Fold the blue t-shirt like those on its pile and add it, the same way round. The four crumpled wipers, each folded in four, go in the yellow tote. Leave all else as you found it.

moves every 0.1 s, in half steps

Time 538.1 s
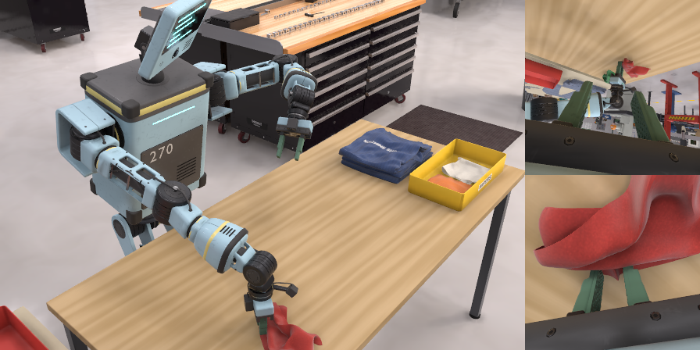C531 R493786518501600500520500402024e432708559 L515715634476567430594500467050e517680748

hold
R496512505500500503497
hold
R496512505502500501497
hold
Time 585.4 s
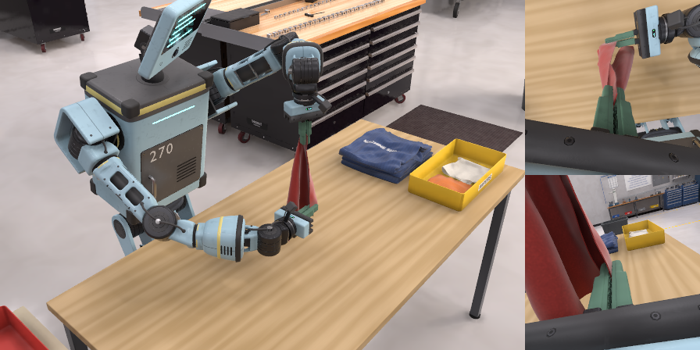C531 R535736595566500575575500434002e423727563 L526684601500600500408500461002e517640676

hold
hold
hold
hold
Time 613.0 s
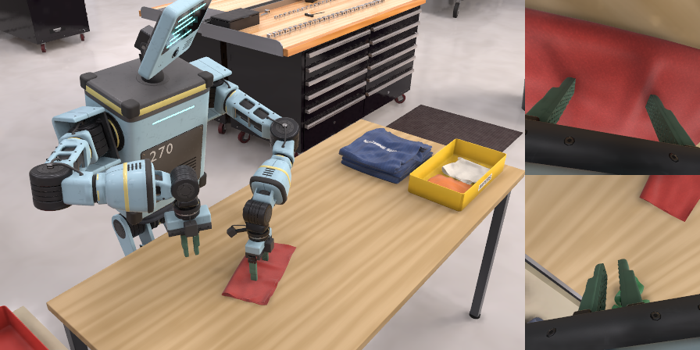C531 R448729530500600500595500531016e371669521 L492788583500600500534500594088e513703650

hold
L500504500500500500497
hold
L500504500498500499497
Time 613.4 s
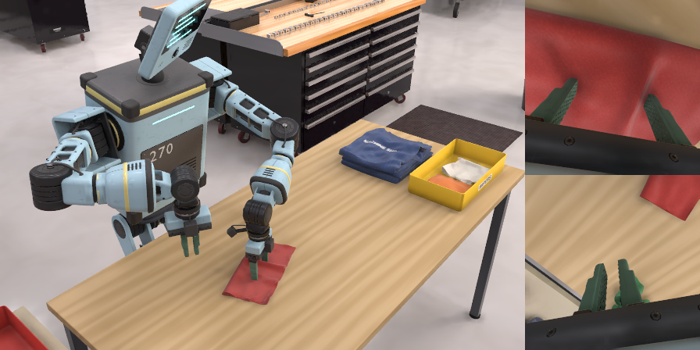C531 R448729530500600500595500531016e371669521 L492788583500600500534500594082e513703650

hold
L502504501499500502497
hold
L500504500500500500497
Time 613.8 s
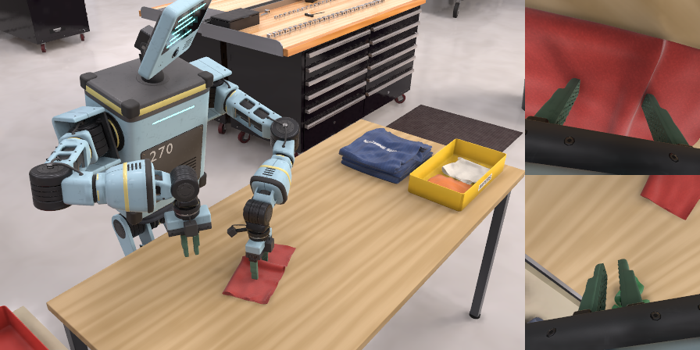C531 R448729530500600500595500531016e371669521 L492788583500600500534500594077e513703650

hold
L500504500500500500497
hold
L499504502499500502497
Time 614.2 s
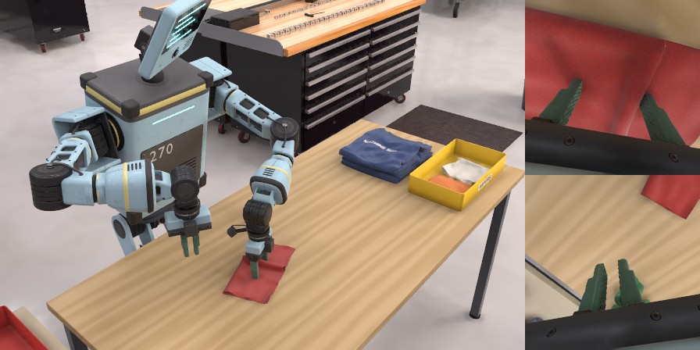C531 R448729530500600500595500531016e371669521 L492788583500600500534500594072e513703650

hold
L500504500500500500497
hold
L500504500500500500497
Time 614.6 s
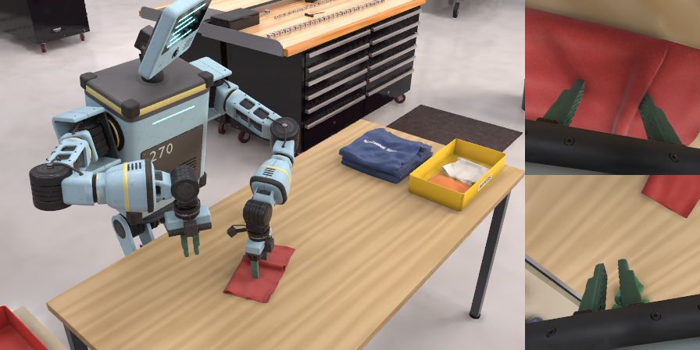C531 R448729530500600500595500531016e371669521 L492788583500600500534500594066e513703650

hold
L500504500499500502497
hold
L499504502500500500497
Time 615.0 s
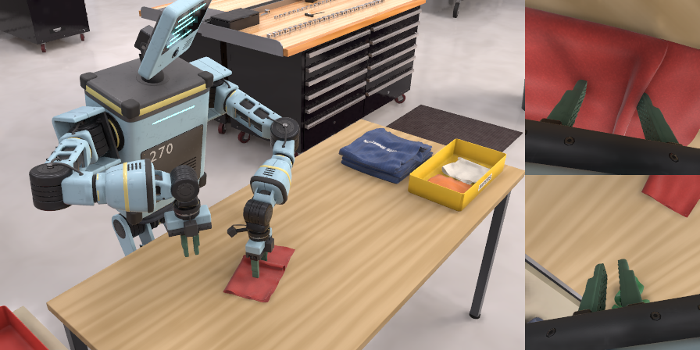C531 R448729530500600500595500531016e371669521 L492788583500600500534500594061e513703650

hold
L500504500500500500497
hold
L500504500500500500497
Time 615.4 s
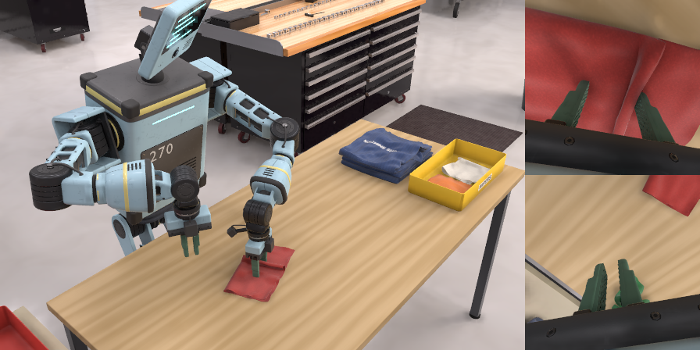C531 R448729530500600500595500531016e371669521 L492788583500600500534500594056e513703650

hold
L499504502500500500497
hold
L502504501499500502497
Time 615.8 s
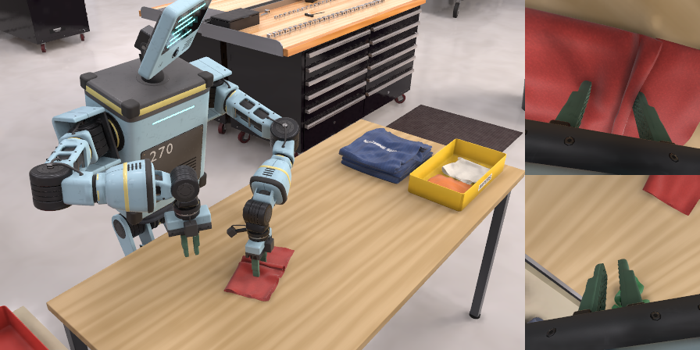C531 R448729530500600500595500531016e371669521 L492788583500600500534500594050e513703650

hold
L500504500500500500497
hold
L500504500500500500497
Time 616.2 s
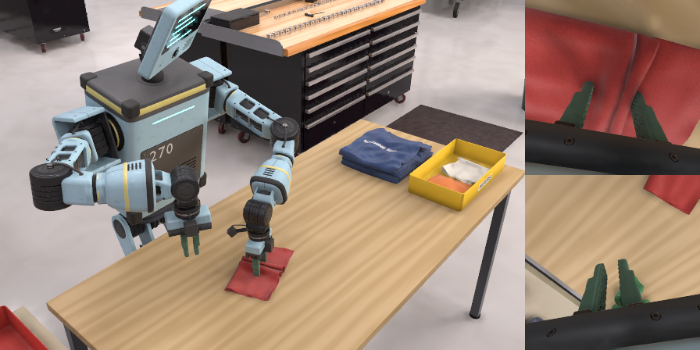C531 R448729530500600500595500531016e371669521 L492788583500600500534500594045e513703650

hold
L499504502500500500497
hold
L500504500500500500497
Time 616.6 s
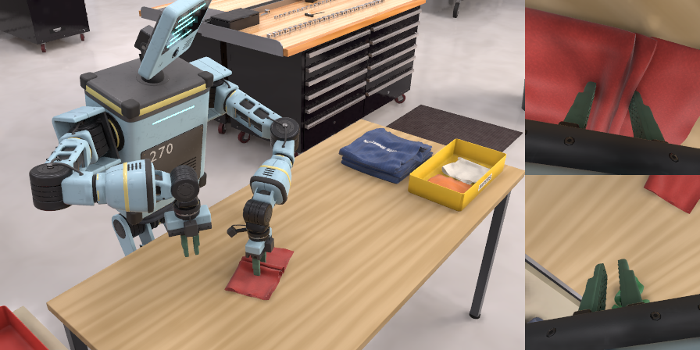C531 R448729530500600500595500531016e371669521 L492788583500600500534500594039e513703650

hold
L500504500500500500497
hold
L499504502500500500497
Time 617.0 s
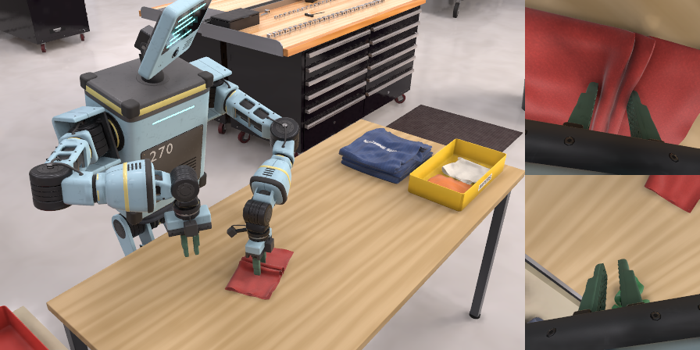C531 R448729530500600500595500531016e371669521 L492788583500600500534500594034e513703650

hold
L502504501500500500497
hold
L499504502500500500497
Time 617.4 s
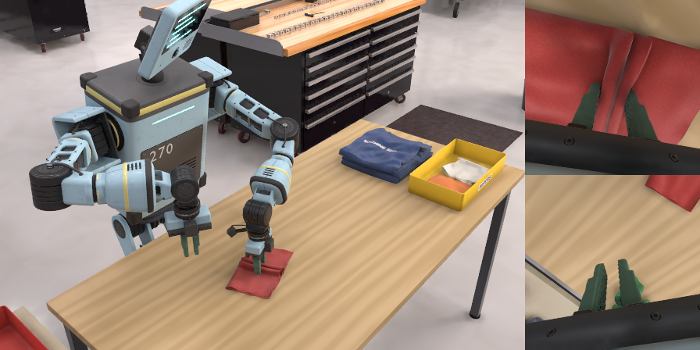C531 R448729530500600500595500531016e371669521 L492788583500600500534500594029e513703650

hold
L500504500500500500497
hold
L500504500500500500497
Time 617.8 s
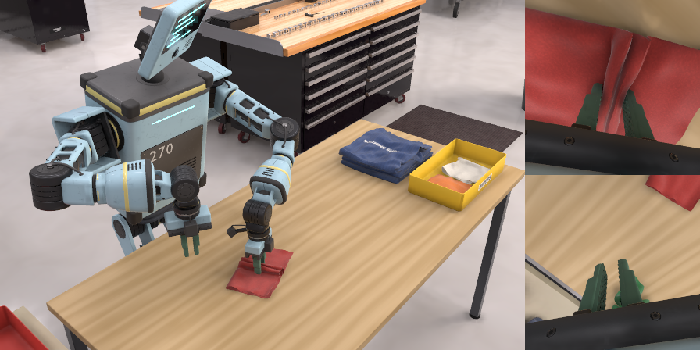C531 R448729530500600500595500531016e371669521 L492788583500600500534500594024e513703650

hold
L499504502499500502497
hold
L500504500500500500497
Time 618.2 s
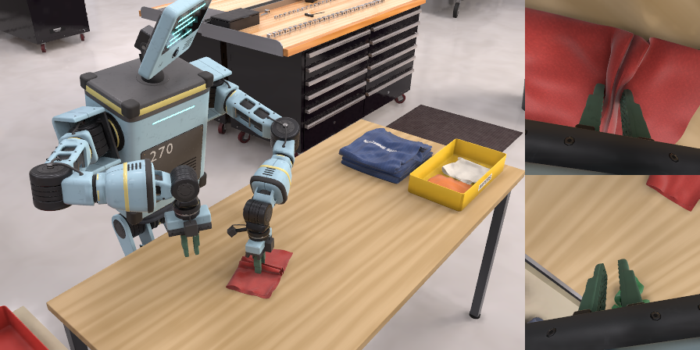C531 R448729530500600500595500531016e371669521 L492788583500600499534501594019e513703650

hold
L500504500500500500497
hold
L500504500500500500497
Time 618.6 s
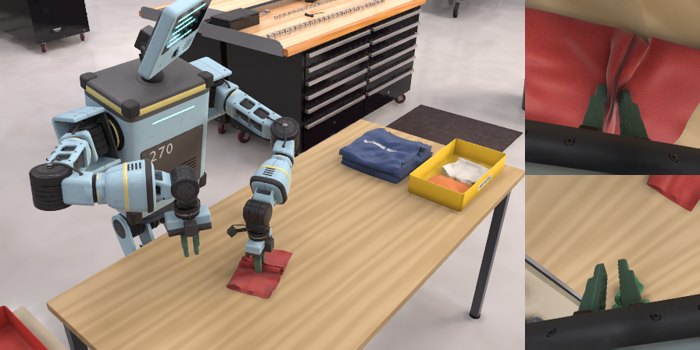C531 R448729530500600500595500531016e371669521 L492788583500600500534500594015e513703650

L500504500500500500491
L500504500500500500492
L499504502500500500494
L499504502500500500494
L500504500500500500494
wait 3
L499500502
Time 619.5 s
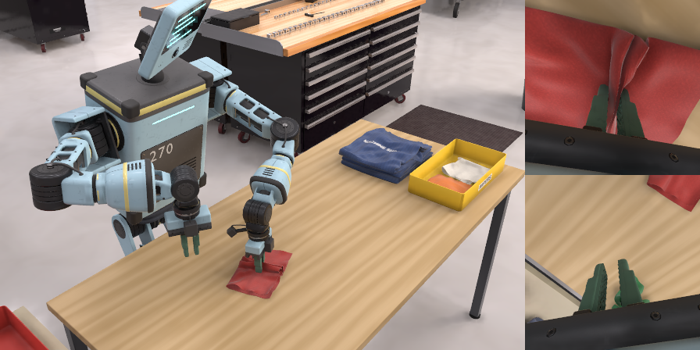C531 R448729530500600500595500531016e371669521 L492788583500600500534500594012e513703650

L499496502
L500490503502500501500
L502482501
L502482501
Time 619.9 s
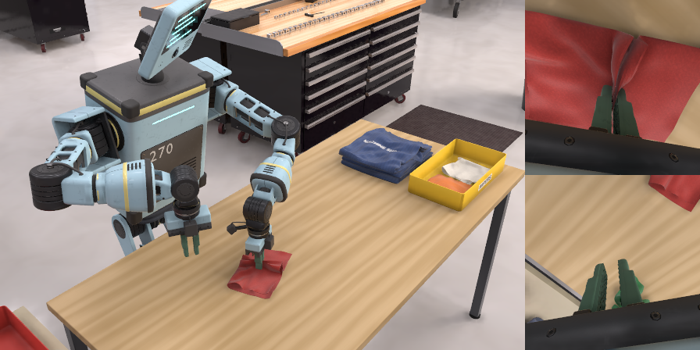C531 R448729530500600500595500531016e371669521 L492785583500600500534500594004e514702650

L500482500
L500484500
L500490500
L500494500
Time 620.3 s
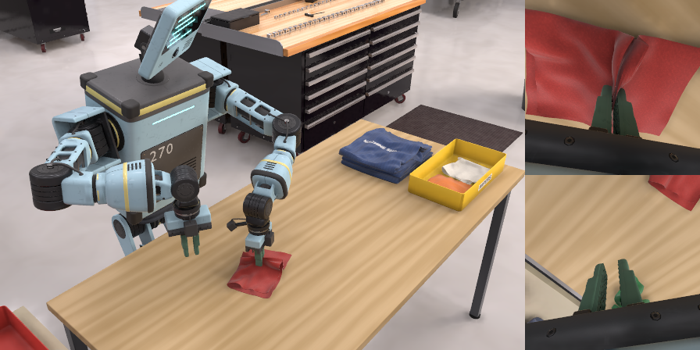C531 R448729530500600500595500531016e371669521 L492782583500600500534500594004e514700651

L500498500
hold
hold
L500492500
L500480500
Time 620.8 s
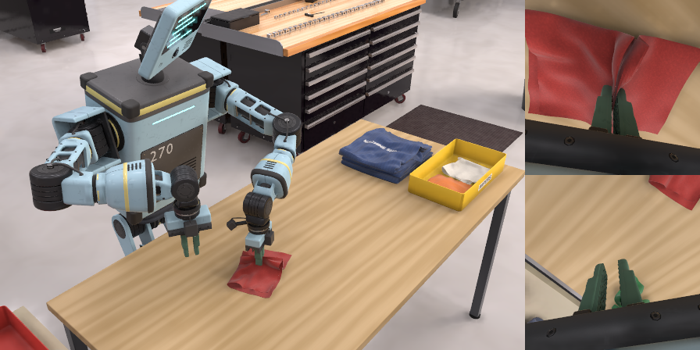C531 R448729530500600500595500531016e371669521 L492780583500600500534500594004e515700651

L500468500
L500460500e509472502
L500456500e509470502
L500456500e509472502
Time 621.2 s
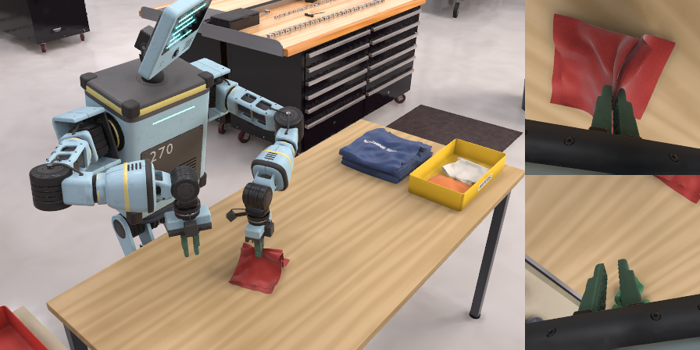C531 R448729530500600500595500531016e371669521 L492772583500600500534500594004e516694651

L500456500
L500456500502498501500
L501456498
L500458500
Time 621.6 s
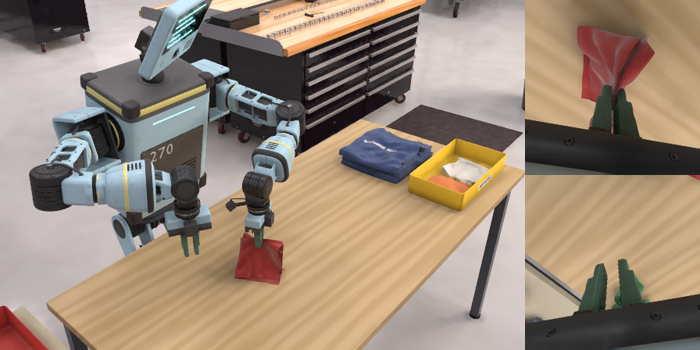C531 R448729530500600500595500531016e371670521 L492762583499600500533500594004e518689652

L500456500
L500454500
L502450501
L502442501
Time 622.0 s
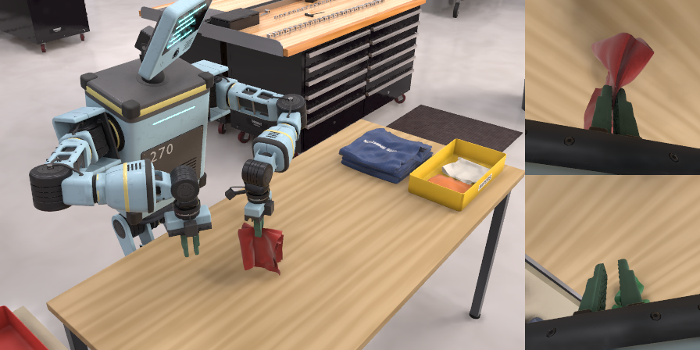C531 R448729530500600500595500531016e371670521 L492752583499600500533500594004e519684653

L500440500
L498438499
L500438500
L501438498
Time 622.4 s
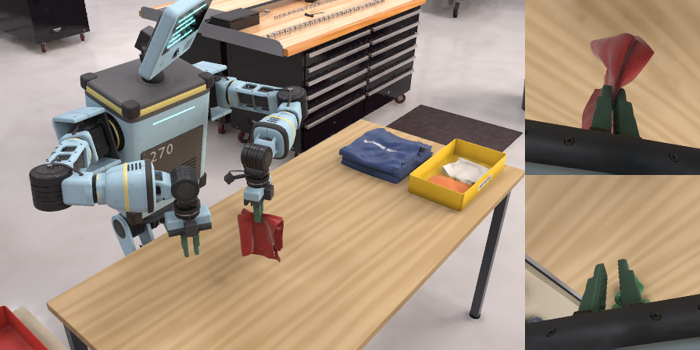C531 R448729530500600500595500531016e371670521 L492738583499600500534500594004e519677654

L500440500
L500440500
L500452500
L503466500
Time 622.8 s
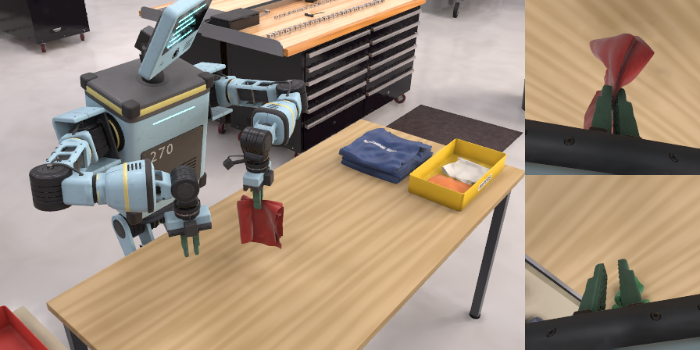C531 R448729530500600500595500531016e371670521 L492727583499600500534500594004e519671654

L500482500
hold
L500500500
hold
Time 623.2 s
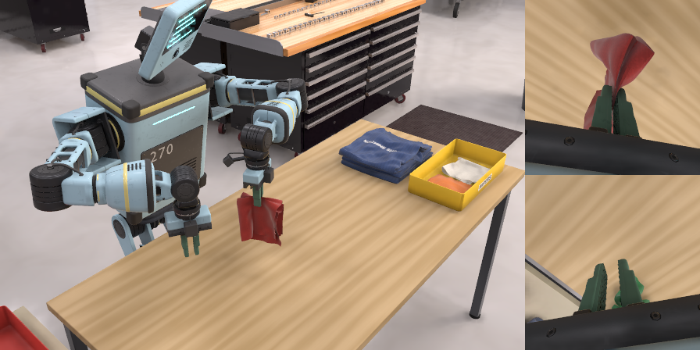C531 R448729530500600500595500531016e371670521 L492725583499600500534500594004e519670654

hold
hold
hold
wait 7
B500501500
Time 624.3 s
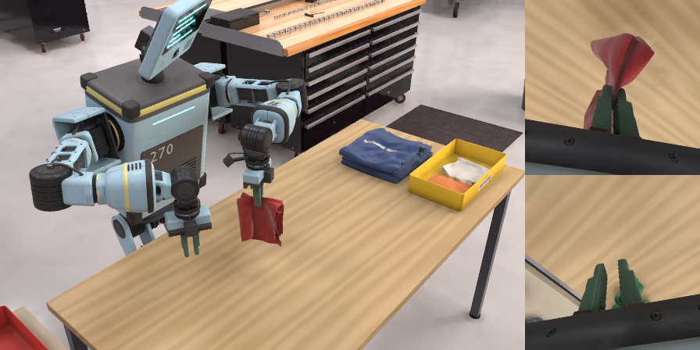C531 R448729530500600500595500531016e371670521 L492725583499600500534500594004e519670654

B499503499
B498506498
B498508497
B497510496
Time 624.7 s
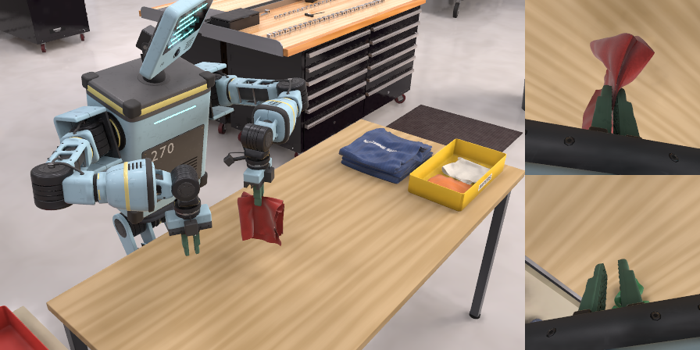C531 R448729532500600500595500531016e372670523 L493725584499600500534500594004e520670656

B497512495
B496514494
B495517493
B495519492
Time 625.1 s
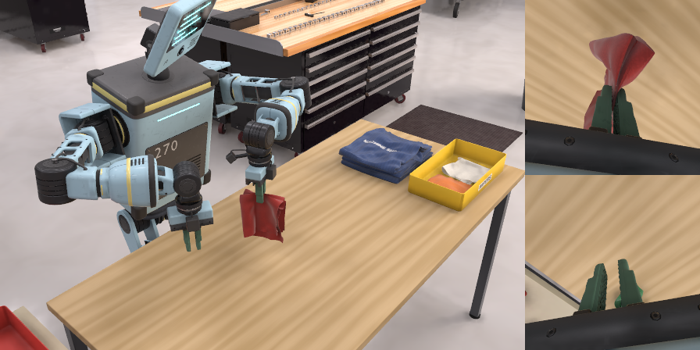C531 R449729536500600500596500529016e372670529 L494725588499600500536500593004e522670659

B495521491
B494523491
B493525490
B493526489
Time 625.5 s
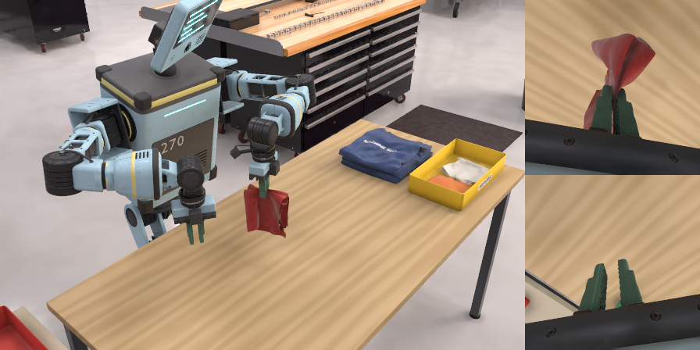C531 R450729544500600500596500526016e373670539 L497725595499600500538500592004e527670665

B492528489
B492530488
B492532487
B491533486
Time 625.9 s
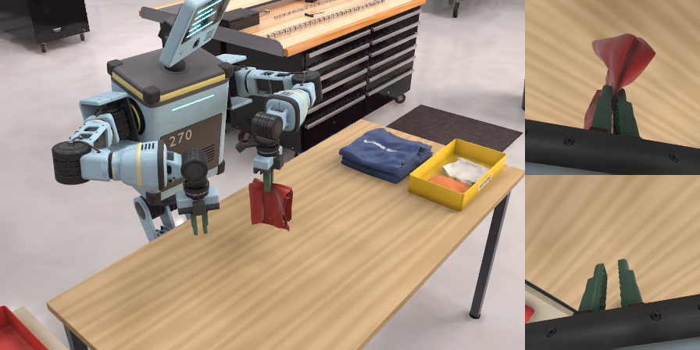C531 R452729555500600500597500523016e375670552 L501725604499600500542500591004e533670672

B491534486
B491535486
B490537486
B490538485
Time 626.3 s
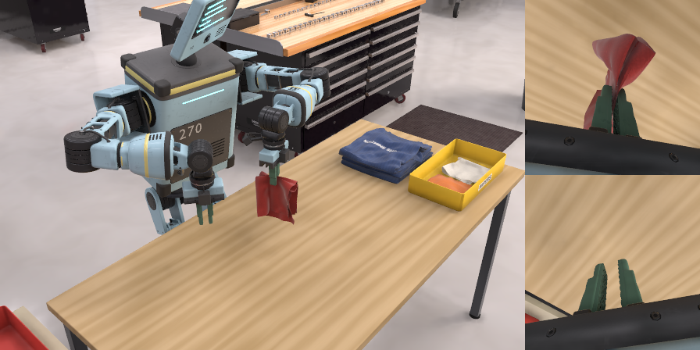C531 R454729567500600500598500519016e377670568 L505725614499600500545500589004e541670681

B490539484
B490539484
B489540484
B489540484
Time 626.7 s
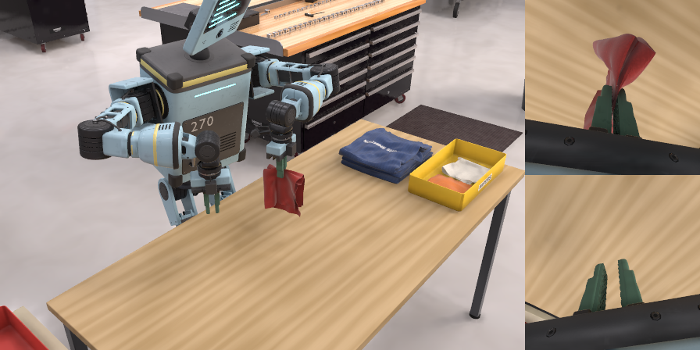C531 R458729580500600500599500514016e381670585 L511725625499600500550500587004e550670690

B489541483
B489541483
B489541483
B489541484
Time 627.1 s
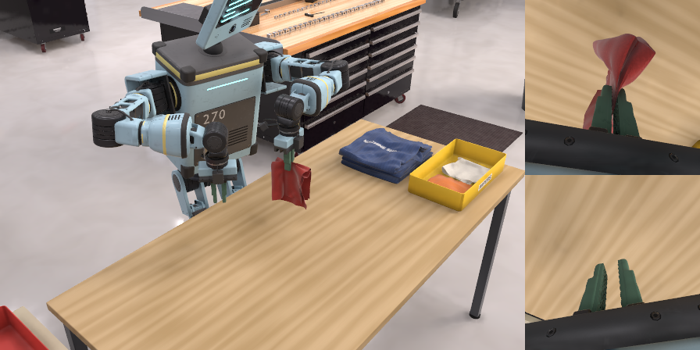C531 R462729594500600500600500509016e386670603 L518725636499600500554500584004e559670699

B490541484
B490540484
B489540484
B489539484
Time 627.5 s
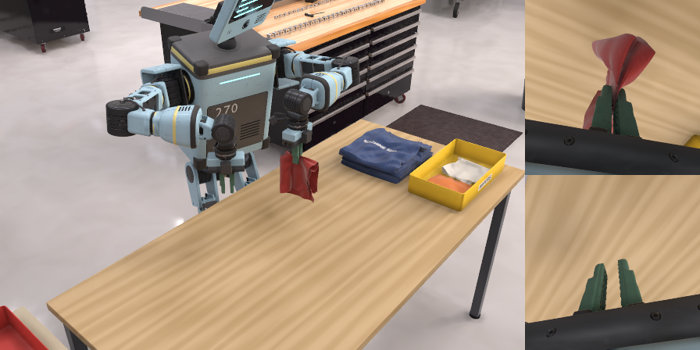C531 R468729607500600500600500504016e392670620 L525725646499600501558500581004e570670708

B490539484
B490538484
B490537485
B491536486
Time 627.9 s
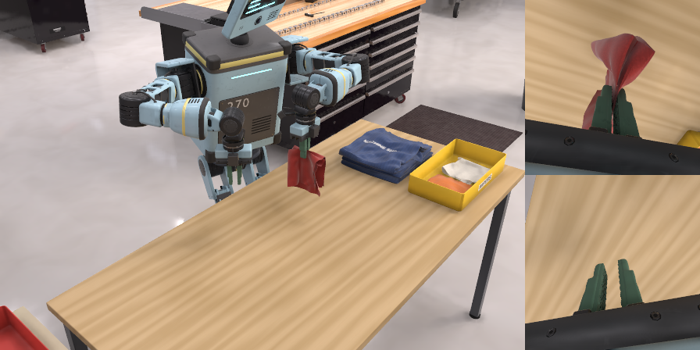C531 R473729620500600500600500499016e398670636 L532725656499600501562500579004e580670715

B491534486
B491533486
B491532487
B492531488
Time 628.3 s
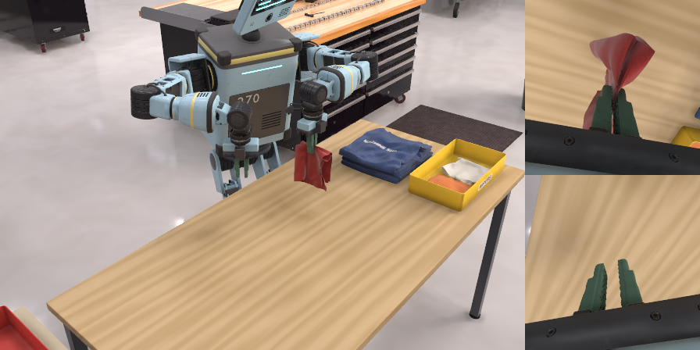C531 R478729630500600500600500495016e403670649 L539725664499600501565500576004e589670721

B493529489
B493526489
B493524490
B494523491
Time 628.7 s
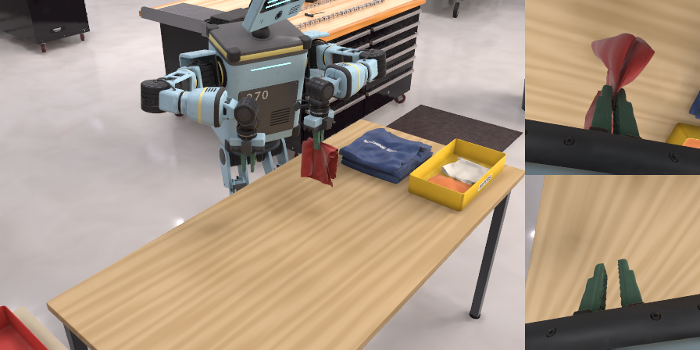C531 R483729639500600500600500492016e409670660 L544725670499600501567500574004e596670726

B494521492
B495519492
B495517493
B496515494
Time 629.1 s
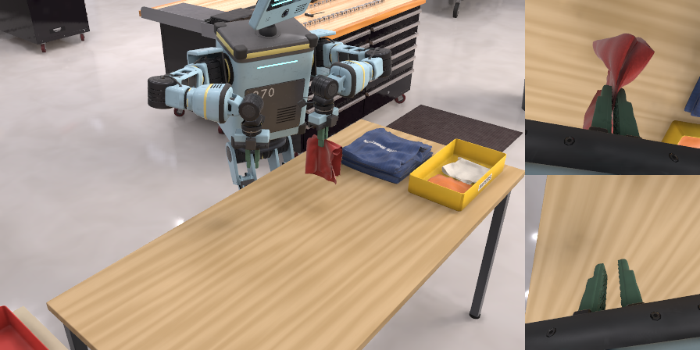C531 R486729645500600500599500490016e413670668 L549725675499600501569500572004e602670729

B497513495
B497510496
B498508497
B498506497
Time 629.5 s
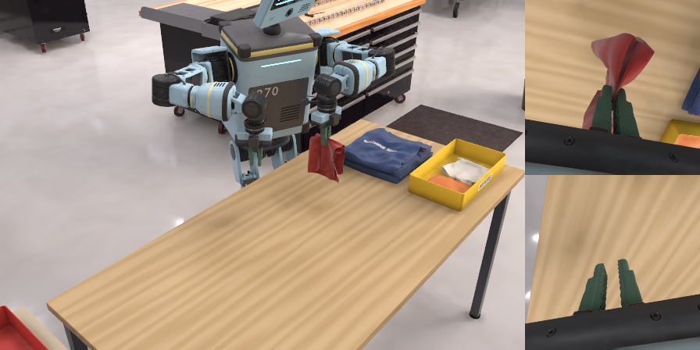C531 R488729648500600500599500488016e415670672 L551725678499600501570500571004e605670731

hold
hold
hold
hold
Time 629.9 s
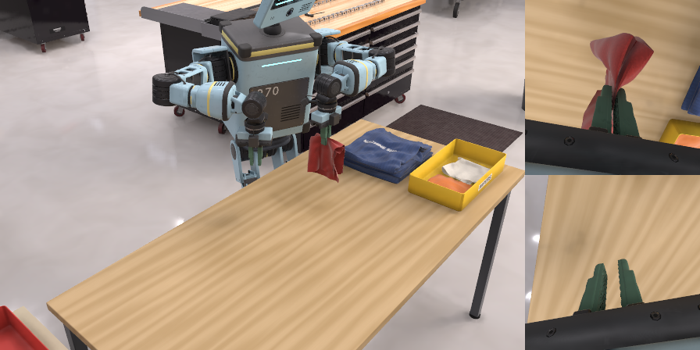C531 R488729649500600500599500488016e415670673 L551725678499600501570500571004e605670731

hold
hold
hold
hold
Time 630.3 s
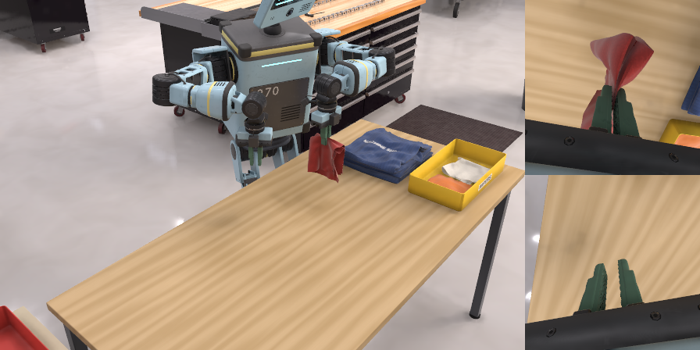C531 R488729649500600500599500488016e415670673 L551725678499600501570500571004e605670731

hold
hold
hold
hold
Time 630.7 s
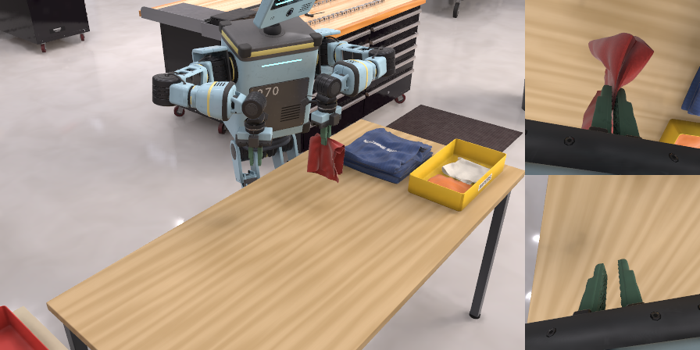C531 R488729649500600500599500488016e415670673 L551725678499600501570500571004e605670731

hold
hold
hold
hold
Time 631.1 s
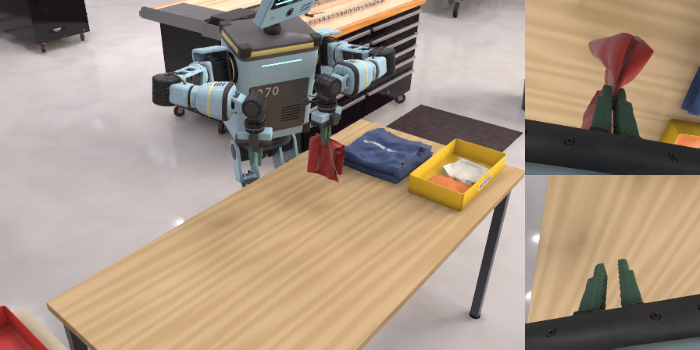C531 R488729649500600500599500488016e415670673 L551725678499600501570500571004e605670731

hold
hold
L503500500
L519500506
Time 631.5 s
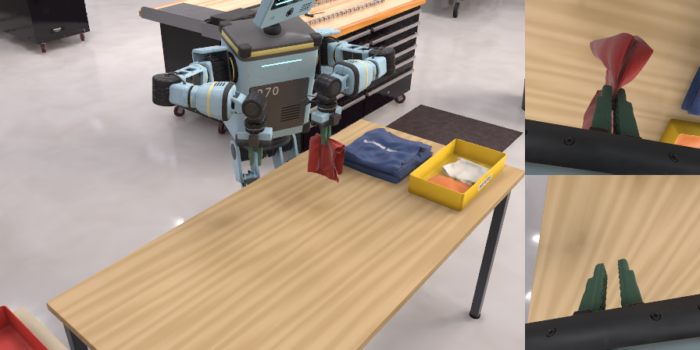C531 R488729649500600500599500488016e415670673 L551725678499600501570500571004e605670731

L540500512
L564500519501500498500
L581500523
L589498525501498498500
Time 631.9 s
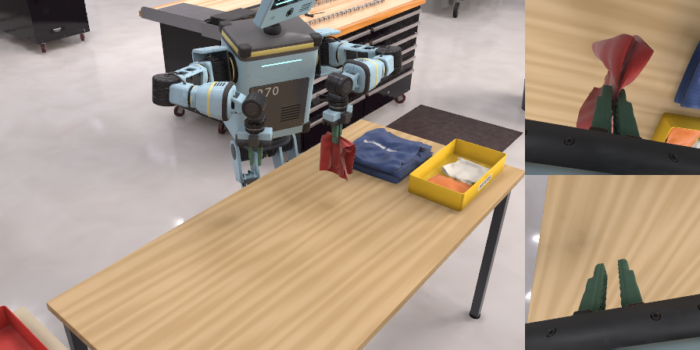C531 R488729649500600500599500488016e415670673 L564725681500600501570499571004e614670738

L589498525
L588498527503498497500
L588500527
L589500525
